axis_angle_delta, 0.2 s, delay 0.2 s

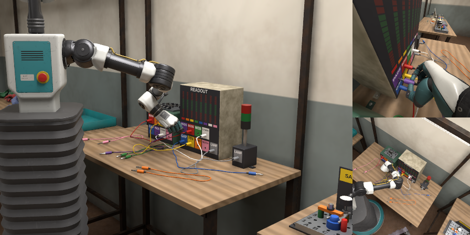R 247 -598 945, 31 -44 -84, -82 -57 -1, 2, tips 17 34 107, 18 57 108, 6 46 63, -10 43 56, -22 42 51. Base. Camera -1679 -402 1435, 97 -9 -21, -10 -100 0

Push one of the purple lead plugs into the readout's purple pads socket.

position: 1.1 -1.1 0.1; rotation: -0.29 0.02 -0.96 2.6; gripper: 0.0; thumb: 0.3 2.2 -1.4; index: 0.5 -2.1 -1.5; middle: 0.0 0.0 0.0; ring: 0.0 0.0 0.0; little: 0.0 0.0 0.0
base: 0.0 0.0 0.0
